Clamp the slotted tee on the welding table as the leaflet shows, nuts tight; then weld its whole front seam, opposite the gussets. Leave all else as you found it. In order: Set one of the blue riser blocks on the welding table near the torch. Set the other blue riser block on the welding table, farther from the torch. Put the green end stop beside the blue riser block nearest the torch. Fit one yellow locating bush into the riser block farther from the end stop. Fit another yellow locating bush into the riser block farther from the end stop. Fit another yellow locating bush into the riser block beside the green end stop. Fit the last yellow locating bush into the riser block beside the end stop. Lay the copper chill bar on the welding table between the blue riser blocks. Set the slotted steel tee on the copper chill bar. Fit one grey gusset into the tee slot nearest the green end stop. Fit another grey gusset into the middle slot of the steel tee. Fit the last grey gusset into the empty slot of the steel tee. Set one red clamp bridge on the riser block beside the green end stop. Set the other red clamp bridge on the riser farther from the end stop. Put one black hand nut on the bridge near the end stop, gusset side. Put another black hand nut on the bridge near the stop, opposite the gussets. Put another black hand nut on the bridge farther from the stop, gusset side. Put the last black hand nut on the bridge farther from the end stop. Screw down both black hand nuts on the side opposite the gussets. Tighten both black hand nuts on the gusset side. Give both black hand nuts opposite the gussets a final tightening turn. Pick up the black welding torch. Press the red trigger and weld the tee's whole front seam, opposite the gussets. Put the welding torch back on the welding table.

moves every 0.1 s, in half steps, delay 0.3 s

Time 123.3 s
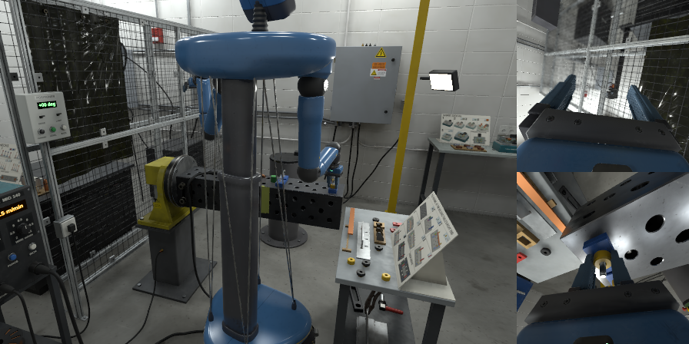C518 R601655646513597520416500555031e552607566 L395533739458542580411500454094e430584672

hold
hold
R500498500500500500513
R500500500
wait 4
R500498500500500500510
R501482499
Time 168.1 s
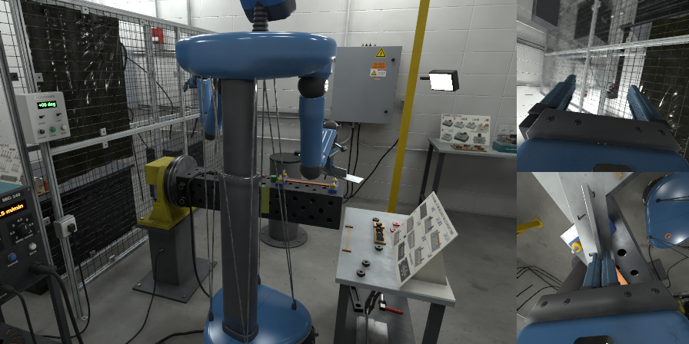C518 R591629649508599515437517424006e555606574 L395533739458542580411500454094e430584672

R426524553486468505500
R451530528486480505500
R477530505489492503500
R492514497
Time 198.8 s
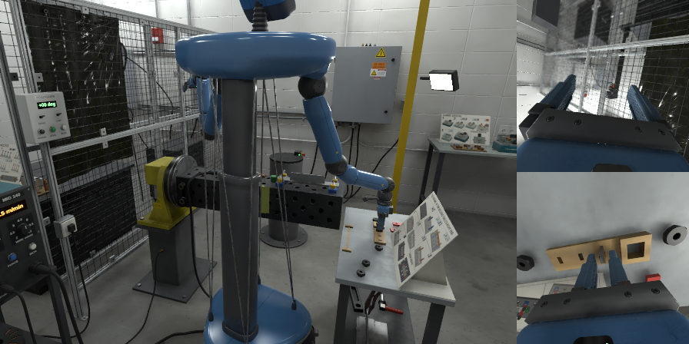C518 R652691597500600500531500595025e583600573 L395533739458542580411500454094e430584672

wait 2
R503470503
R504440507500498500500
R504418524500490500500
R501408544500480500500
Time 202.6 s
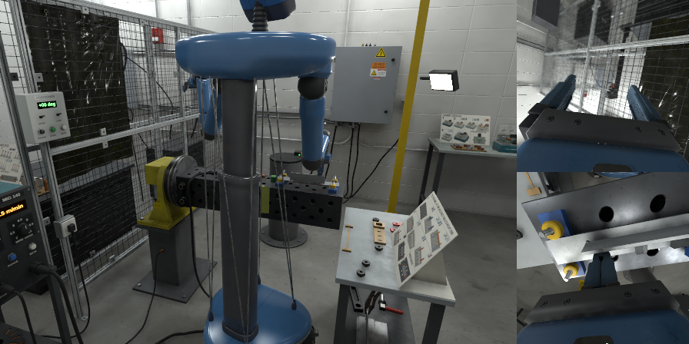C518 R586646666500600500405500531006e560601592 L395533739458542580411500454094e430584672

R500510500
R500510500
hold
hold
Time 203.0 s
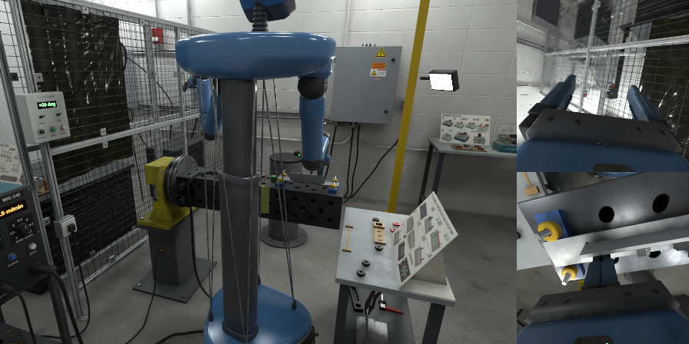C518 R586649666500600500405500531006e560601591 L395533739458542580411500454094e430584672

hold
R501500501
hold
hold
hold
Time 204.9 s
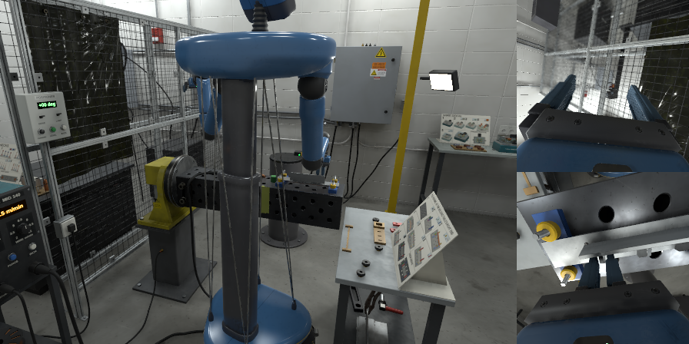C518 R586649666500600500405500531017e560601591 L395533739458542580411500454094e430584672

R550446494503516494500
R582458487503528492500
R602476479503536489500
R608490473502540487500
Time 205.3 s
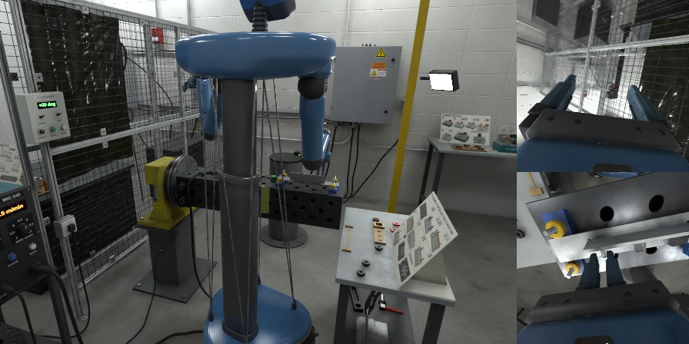C518 R587642666501600501405500532017e560601592 L394533739458542580411500454094e430584672

R609498466502540484500
R607504461502538484500
R601510455503536486500
R597518451503534486500
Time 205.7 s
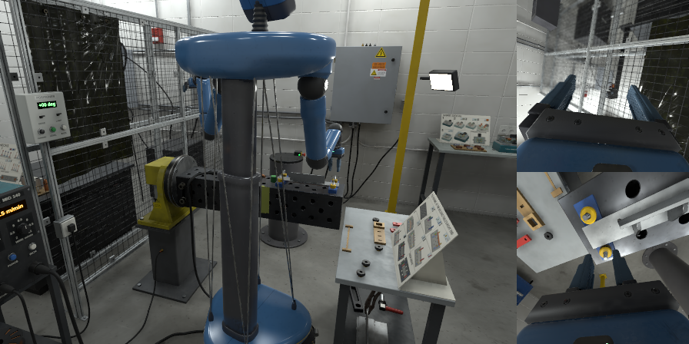C518 R608636662509600501417506555036e566600593 L395533739458542580411500454094e430584672

R591530448500534486500
R576542454500528489500
R549552467500518492500
R524546479500510494500
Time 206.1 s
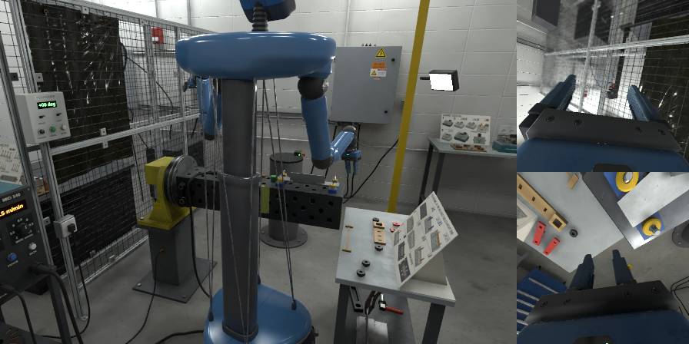C518 R628638653518598500434512574036e572599591 L395533739458542580411500454094e430584672

R507524490
hold
R499500501
hold
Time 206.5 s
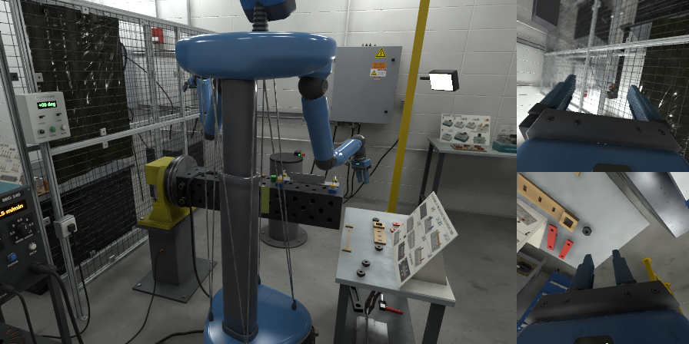C518 R642647645524597496449516585036e574599588 L395533739458542580411500454094e430584672

R500502500 L500502500
R500512500e500514500 L500512500e500512500
R500526500e500528500 L500526500e499528501
R500540500e500540500 L500540500e500540500
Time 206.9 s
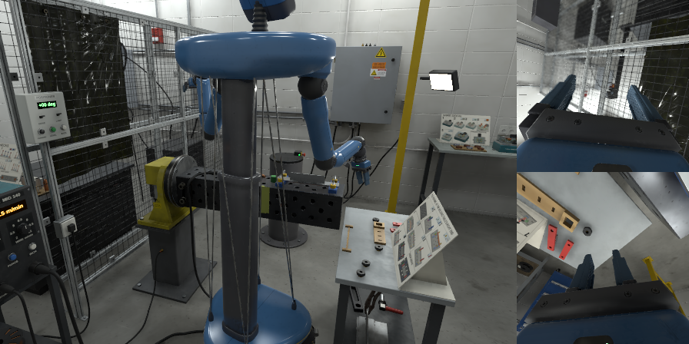C518 R642649644525597496450516585036e573599588 L394533739458542580411500454094e430584672

R500548500e499542499 L500548500e503548494
R500552500e499542499 L500550500e504548493
R500546500e499542499 L500544500e501544496
R500538500e500540500 L501538499e500540500
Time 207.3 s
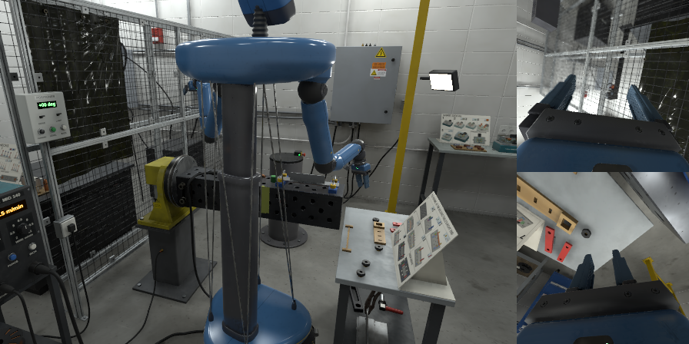C518 R642653644525597496450516585036e573605588 L395537739458542580411500454094e430590672

R500536500e500540500 L500538497e499538501
R500538500e500540500 L499540499e500540500
R500540500e500540500 L500540500e500540500
R500540500e499540499 L500540500e500540500
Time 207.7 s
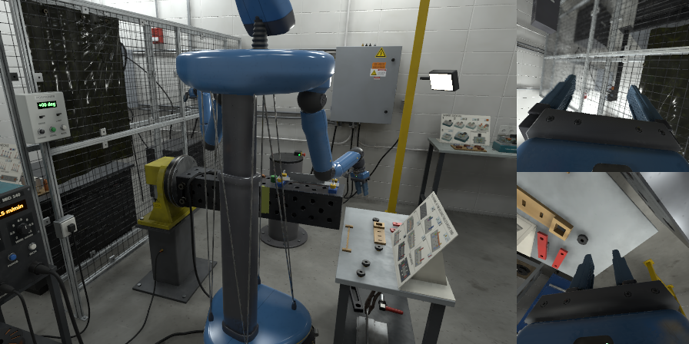C518 R642665644525597496450516585036e573614588 L395549739458542580411500454094e431600671

R500538500e499540499 L500538500e499540501
R500532500e500540500 L500532500e497534506
R500520500e500534500 L500520500e494524511
hold
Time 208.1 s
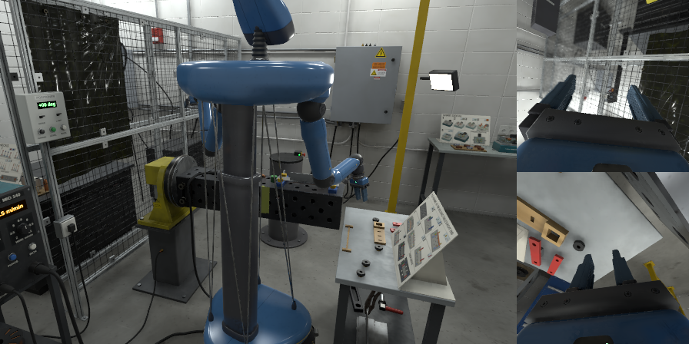C518 R642674644525597496450516585036e573623588 L395558739458542580411500454094e431609671

hold
hold
hold
hold
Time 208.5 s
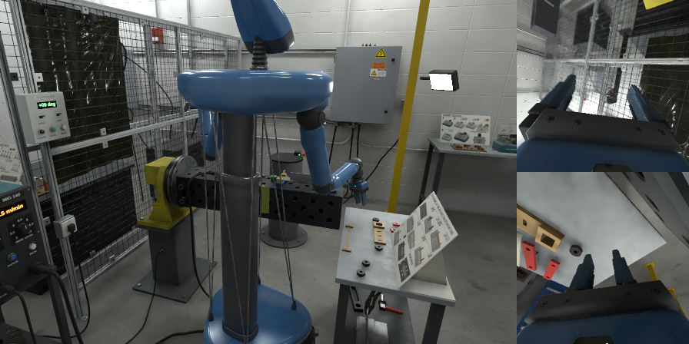C518 R642679644525597496450516585036e573630588 L395562739458542580411500454094e430614672

R523488481501510496500
R549478461500518492500
R569480442500526489500
R580490425500532486500
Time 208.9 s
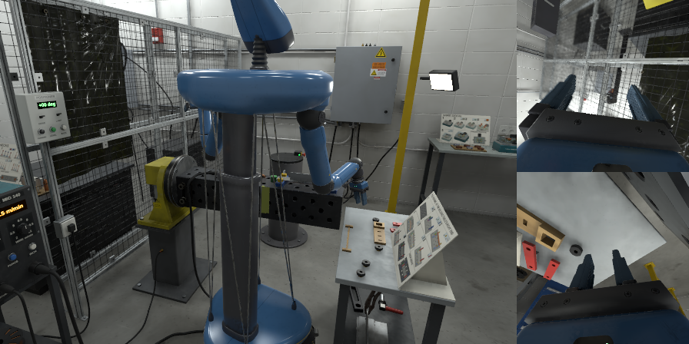C518 R642679644525597496450516585036e574629588 L395562739458542580411500454094e430614672

R582500415500534486500
R579504409499534484500
R576508404499534484500
R569510402499532484500
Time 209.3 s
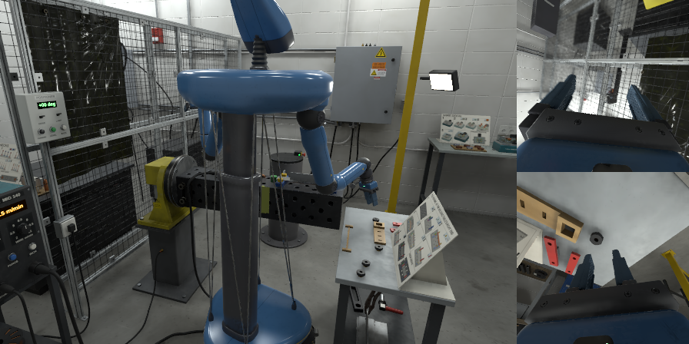C518 R656675632532594491468519593036e577629586 L395562739458542580411500454094e430614672

R562514403499530484500
R552518410497526486500
R539522428497520489500
R525522448499512493500
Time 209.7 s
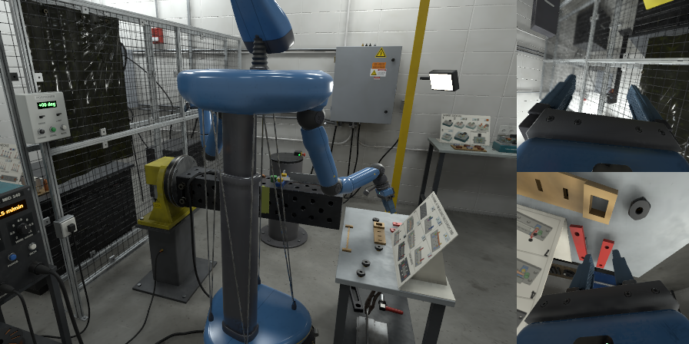C518 R673677611539591482495522598036e582628581 L395562739458542580411500454094e430614672

R510514473
hold
R500500500
hold
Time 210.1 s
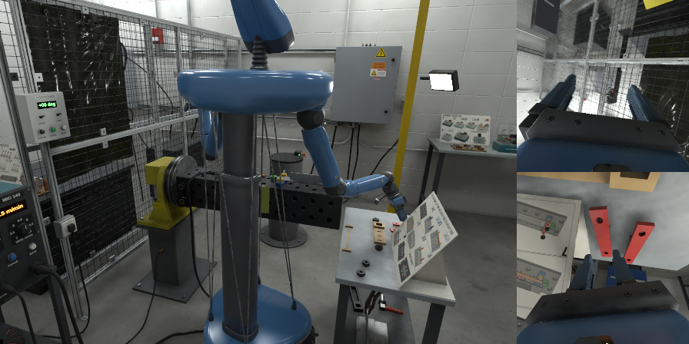C518 R682681596542587475511522597036e584628578 L395562739458542580411500454094e430614672

R501502501
R500520503
R500538503499502499500
R499546501
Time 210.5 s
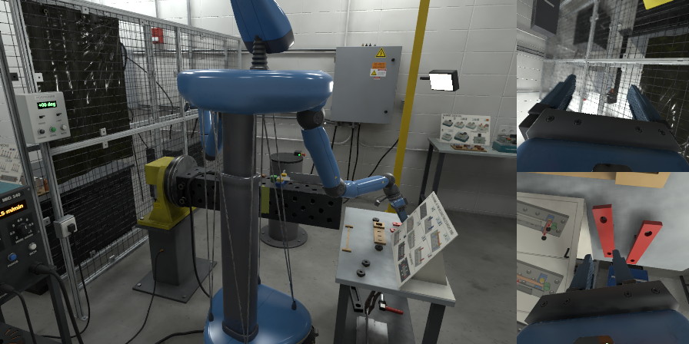C518 R682682594542587475512522597036e584628577 L394562739458542580411500454094e430614672

R500542500
R500534500
R500522500
R500512500
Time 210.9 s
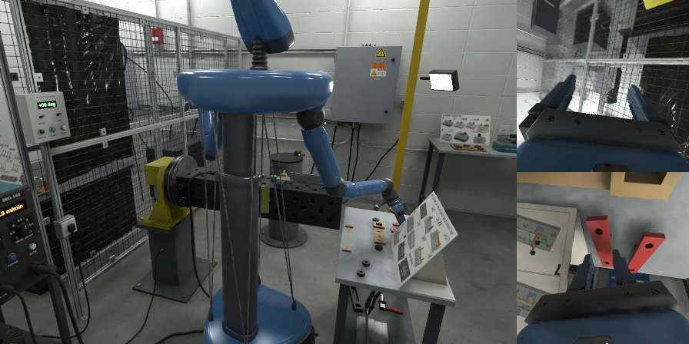C518 R683689595543586474513523596036e585628578 L395562739458542580411500454094e430614672

hold
hold
R500498500500500500465
hold
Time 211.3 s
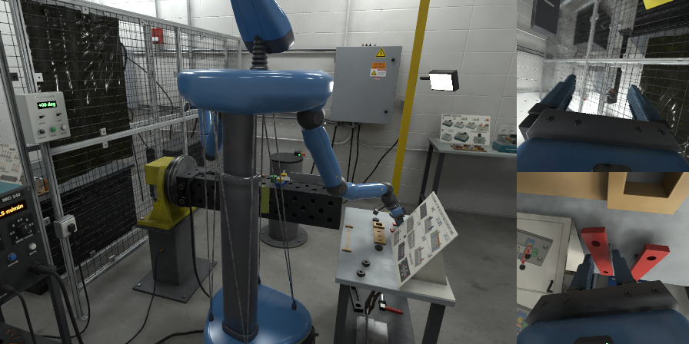C518 R683695595543586474513523596036e586627578 L395562739458542580411500454094e430614672

hold
hold
R499502499
hold
hold
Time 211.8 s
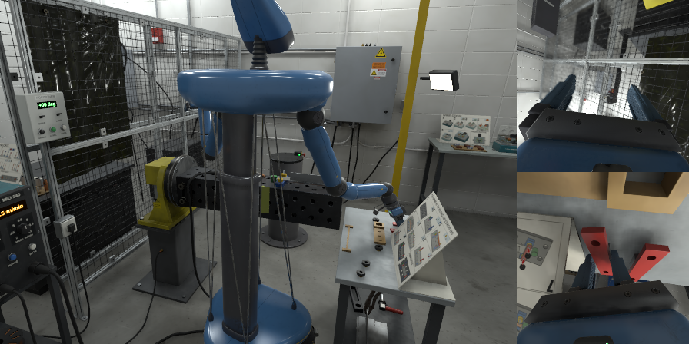C518 R683694595543586474513523596030e586627578 L395562739458542580411500454094e430614672

R500474503
R503442511
R507416533499498499500
R503402555497494497500
R493402573497492497500 L497500500
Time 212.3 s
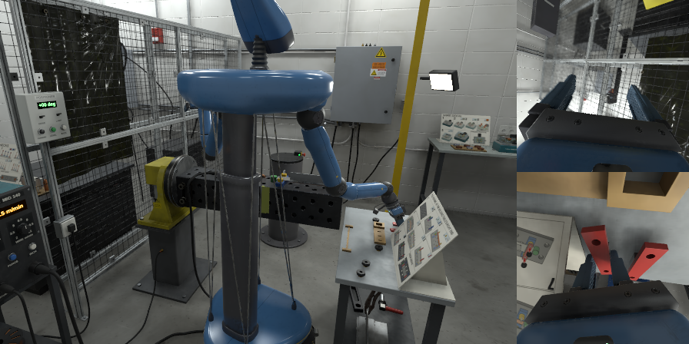C518 R683694595543587474513523597029e586627578 L395562739458542580411500454094e430614672

R482410582500490497500
R470420587501486499500
R465426590503486500500
R455432591503484500500
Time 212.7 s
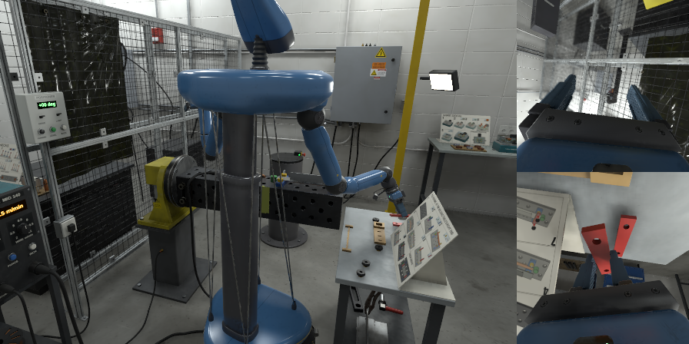C518 R682674606544586475509524597028e586626582 L395562739458542580411500454094e430614672

R446438591504482499500
R439446592504482499500
R434450590503480500500
R428454587504478501500
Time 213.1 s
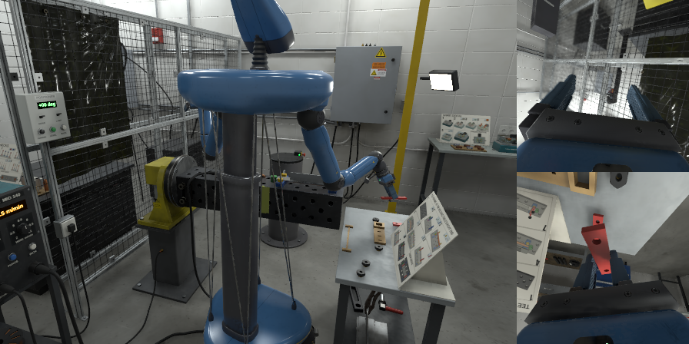C518 R676660623546586480501522597028e585625589 L395562739458542580411500454094e430614672

R422458584504478501500
R417460581504478501500
R413462576506478500500
R407466574507478502500
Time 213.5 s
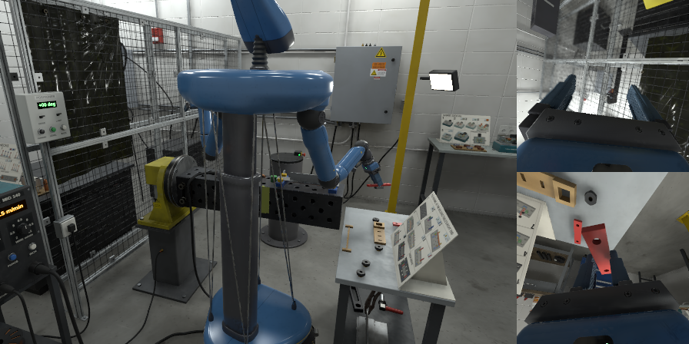C518 R660648644548587491484519597028e580624595 L395562739458542580411500454094e430614672

R403470569506476503500
R400472564503474503500
R396474559503474503500
R393478554506474503500
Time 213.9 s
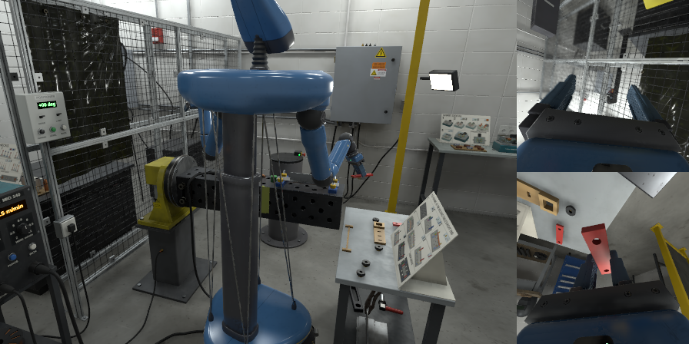C518 R641641661548588502468516593028e574625600 L395562739458542580411500454094e430614672

R390480548506474503500
R386482541503474503500
R385482536503472503500
R384484532504472504500
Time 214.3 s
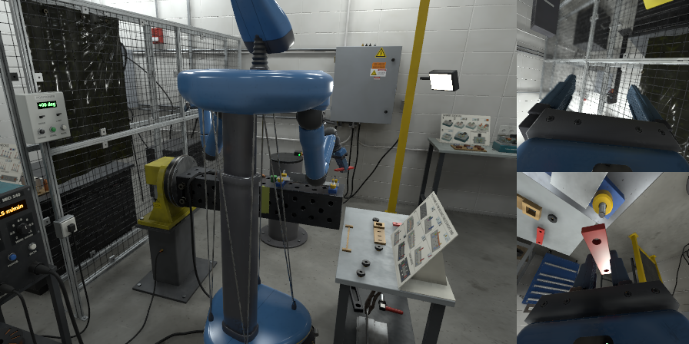C518 R619636674545588513450512586028e566625603 L395562739458542580411500454094e430614672

R381488526504472504500
R381490518504472504500
R378492512504472504500
R380494505504470504500
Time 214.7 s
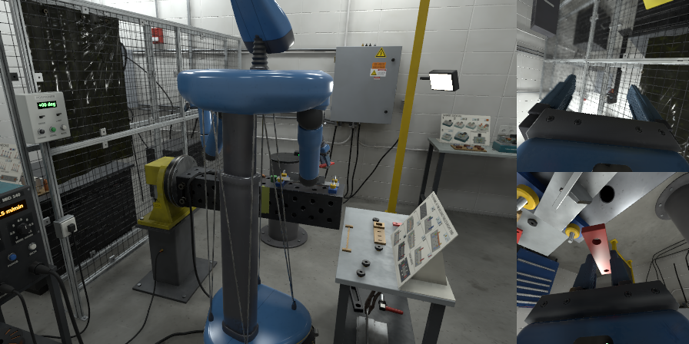C518 R597633682540589523435510576028e558626604 L395562739458542580411500454094e430614672

R380498500503470503500
R380502494503470503500
R380508488504470504500
R389518483503472506500
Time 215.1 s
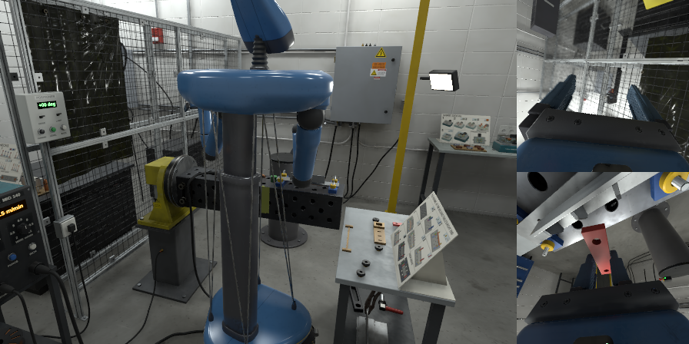C518 R567632686530589534419505558028e549627602 L395562739458542580411500454094e430614672

R404528479501476504500
R441538485503484503500
R473542490501492501500
R493528496
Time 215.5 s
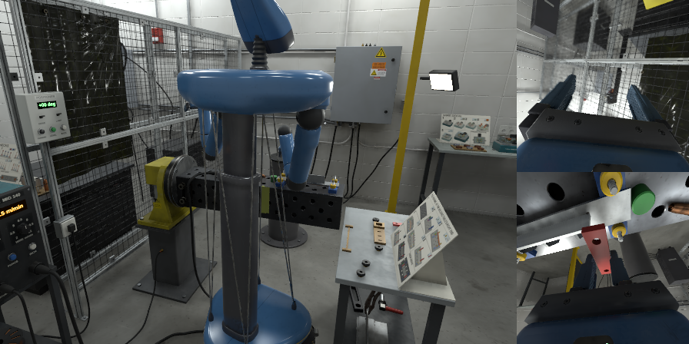C518 R542634683519589541408502539028e543630596 L394562739458542580411500454094e430614672

hold
hold
hold
hold
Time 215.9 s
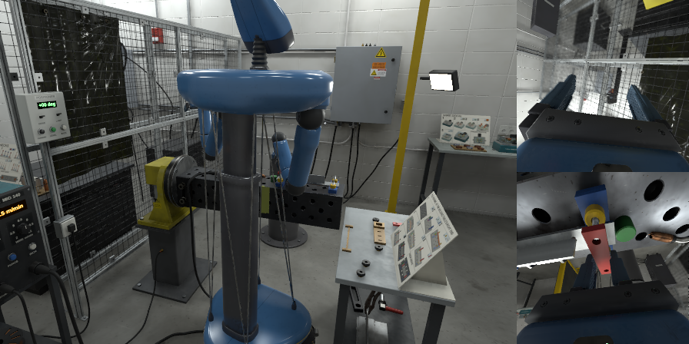C518 R533642681515589543405501531028e542632590 L395562739458542580411500454094e430614672

R499498496
R496498493501498501500
R497502494
R500506497
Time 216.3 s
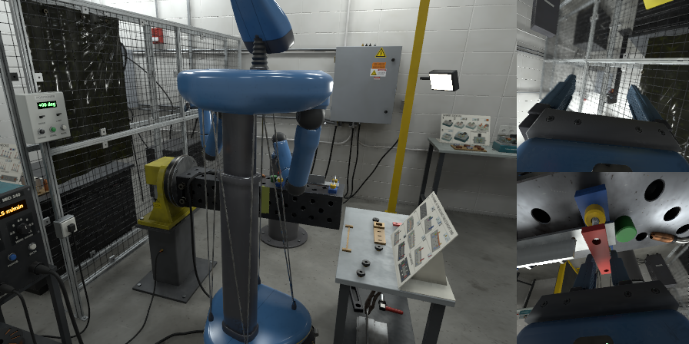C518 R533642681515589543405501532028e542632590 L395562739458542580411500454094e430614672

R499510499
R499510499
R499508499
R500508500
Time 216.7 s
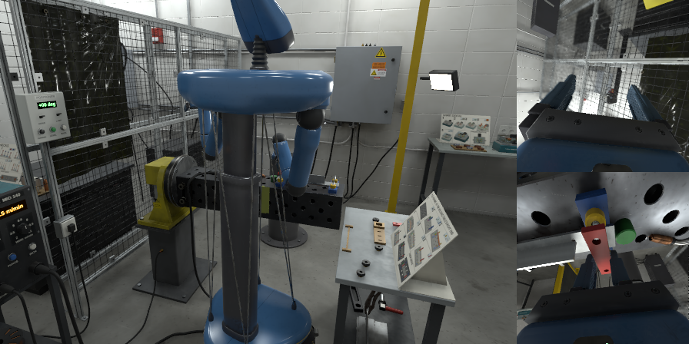C518 R533643680514589544405500531028e542632588 L395562739458542580411500454094e430614672

R500508500
R500508497
R500508497
R499510499
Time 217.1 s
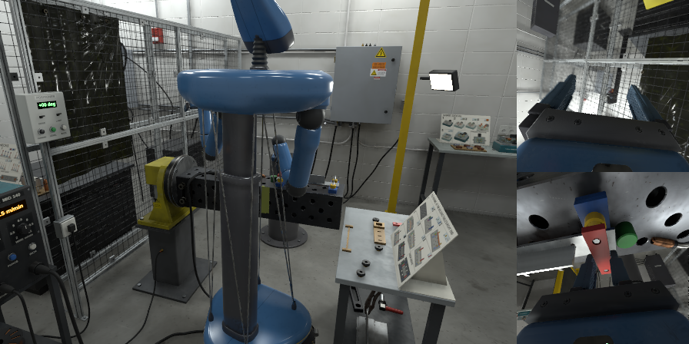C518 R533646680514589543405500531028e543633587 L395562739458542580411500454094e430614672

R500508500
R500506500
hold
hold
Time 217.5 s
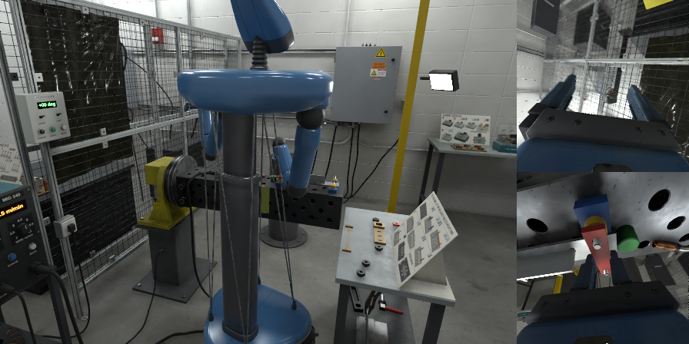C518 R533649680514589543405500531028e543633586 L395562739458542580411500454094e430614672

R500498500
hold
hold
hold
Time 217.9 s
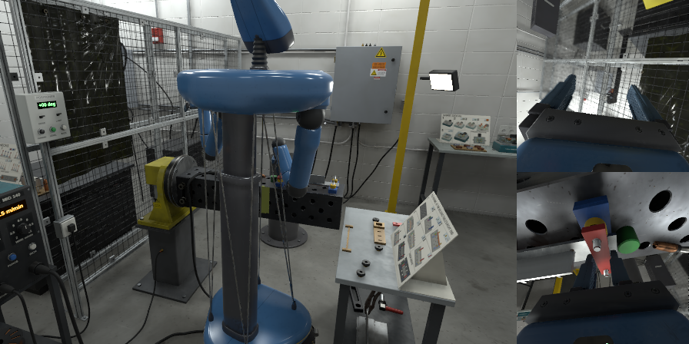C518 R533649680514589543405500531028e543633586 L394562739458542580411500454094e430614672

hold
hold
R500500500500500500511
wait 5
R501482496500500500511
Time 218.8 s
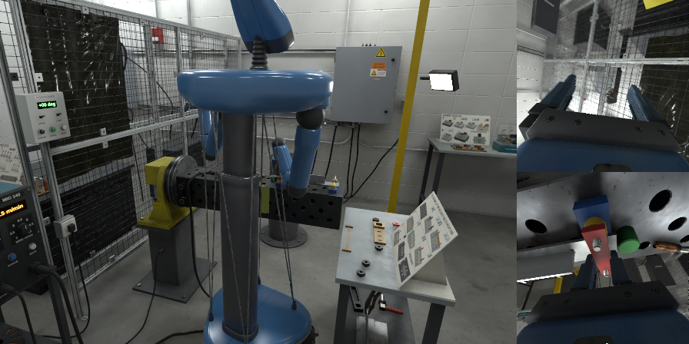C518 R533649680514589543405500531028e543633586 L394562739458542580411500454094e430614672

R504454493
R519432485500504500500
R543422470503512500500
R570424466508518500500
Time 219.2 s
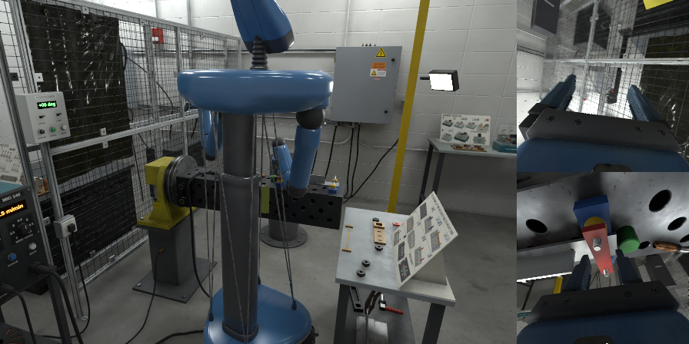C518 R533648680514589543405500531050e543633586 L395562739458542580411500454094e430614672

R595438472514524500500
R611458476513530499500
R619478476508534500500
R621496472503536500500
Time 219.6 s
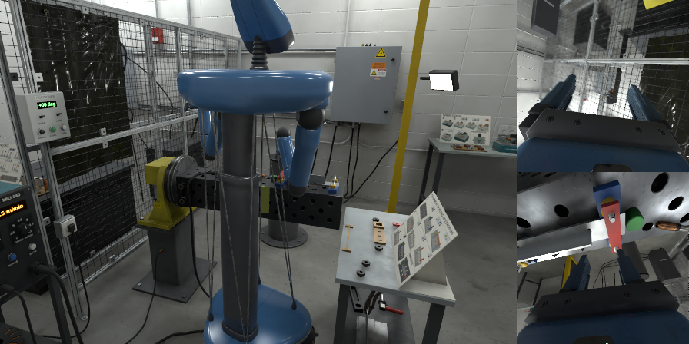C518 R542632675517588545407498538050e544632589 L394563739458542580411500454094e430614672

R619510465500538500500
R618520461496540501500
R617528457493540501500
R612536452490540501500
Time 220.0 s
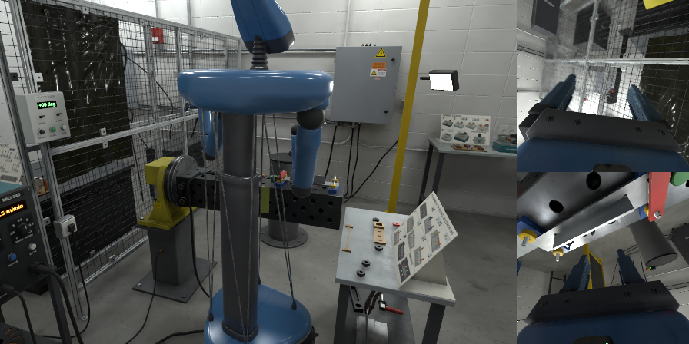C518 R567626669527585546419495558050e550633586 L395562739458542580411500454094e430614672

R608540451489540503500
R607542452490538504500
R608542456494536503500
R608542459497536500500
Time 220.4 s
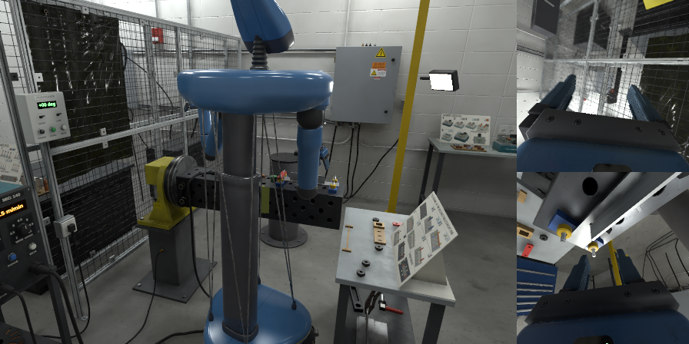C518 R592632660537587532439497579050e555634583 L395562739458542580411500454094e430614672

R610542458499534499500
R608544456499532499500
R607546455499530499500
R604546452499530499500
